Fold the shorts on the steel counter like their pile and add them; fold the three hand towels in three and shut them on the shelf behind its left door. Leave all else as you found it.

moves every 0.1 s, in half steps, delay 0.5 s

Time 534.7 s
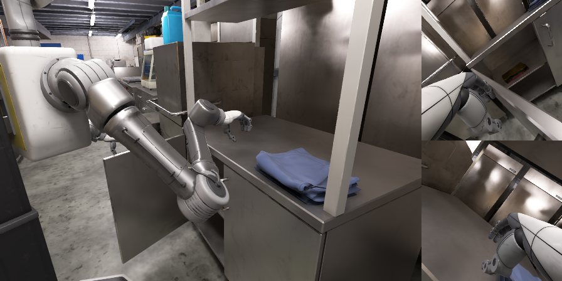C519 R527573488539587531568450554049t513518634i524583635m506583635r488584631e492579378 L377622556520597510414523454048t513481634i525417635m506417635r489416631e273584491

L552504465503502493500
L553504467503502493500
L551504468504502492500
L552504470504502492500
L555502473503502493500
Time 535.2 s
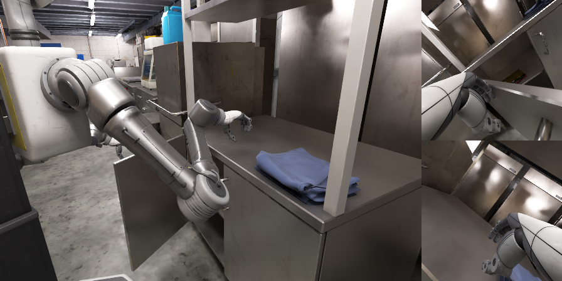C519 R527573488539587531568450554049t513518634i524583635m506583635r488584631e492579378 L390623545526596513415529457048t513481634i525417635m506417635r489416631e282593482

L557502476503504493500
L555504478504502492500
L556504479504502492500
L556504482504502492500
L554502483504502492500
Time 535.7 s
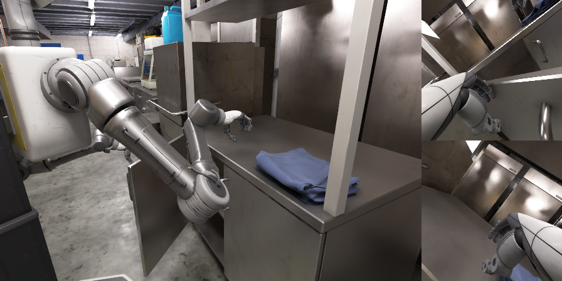C519 R527573488539587531568450554049t513518634i524583635m506583635r488584631e492579378 L405624537532593515416536459048t513481634i525418635m506417635r489416631e293600475

R497498500 L552502487503502493500
L549504489503502493500e537506503
L550502491504502492500e529504513
L551502493504502492500e530502521
L551502493503502493500e530502521
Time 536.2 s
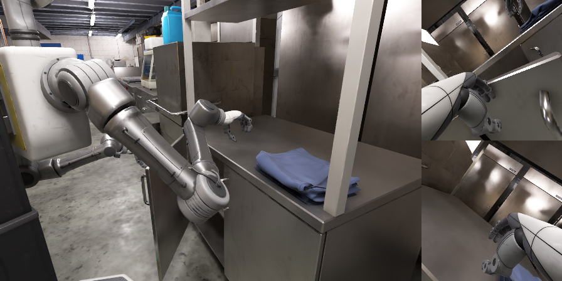C519 R527573488539587531568450554049t513518634i524583635m506583635r488584631e492579378 L421625532539590518418543462048t513481634i525418635m506417635r489416631e306604470

L548502495503502493500e534502513
L545502497503502493500e537502503
L543502498503502493500e540502498
L542502500503500493500e540502498
L541502502503500493500e538502502
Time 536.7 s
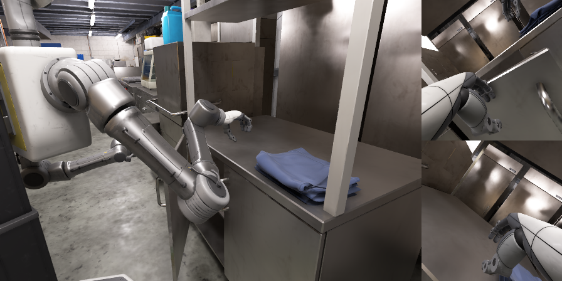C519 R527573488539587531568450554049t513518634i524583635m506583635r488584631e492580378 L435626530544587520420548465048t513481634i525418635m506417635r489416631e316606471

L537502503504502495500e537500503
L535502504504502495500e536500502
L535500504501500494500e534498503
L532500504501500494500e532498504
L530500503502502496500e530498503
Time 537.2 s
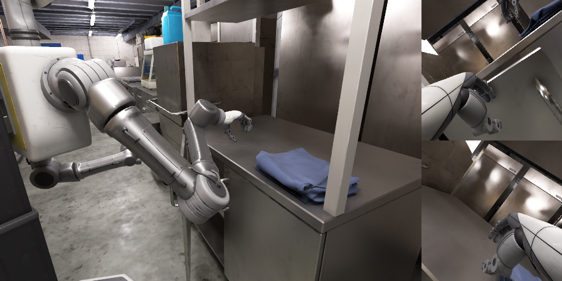C519 R527573488539587531568450554049t513518634i524583635m506583635r488584631e492579378 L448627529549584521423554467048t513481634i525417635m506417635r489416631e326607472

L528500505502502496500e530498503
L526500506502500496500e528496505
L525500504502500496500
L522500504502500496500
L520500503
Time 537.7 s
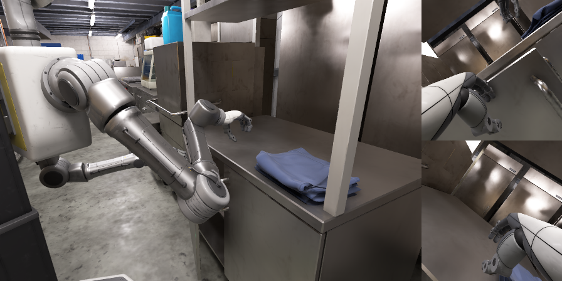C519 R528573488539587531568450554049t513518634i524583635m506583635r488584631e492579378 L459628531553582522425558469048t513481634i525417635m506417635r489416631e335606473

L518500504500502497500
L516500506502502496500
L513500505
L512498503500500497500
L512498503
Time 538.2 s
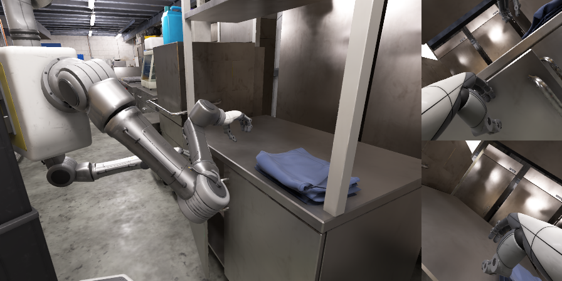C519 R528573488539587531568450554049t513518634i524583635m506583635r488584631e492579378 L466629532556580523426561470048t513481634i525417635m506417635r489416631e342606473

hold
hold
hold
hold
hold
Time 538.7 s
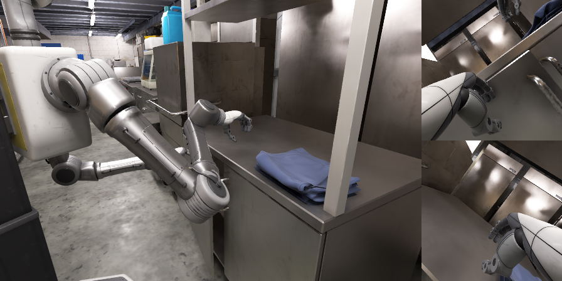C519 R527573488539587531568450554049t513518634i524583635m506583635r488584631e492579378 L471629533558578523428563471048t513481634i525417635m506417635r489416631e346605475

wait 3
L498500501502500499500
L502502503502500496500
L507502503
L508500501e508498514
L507498503502502499500
L508498504
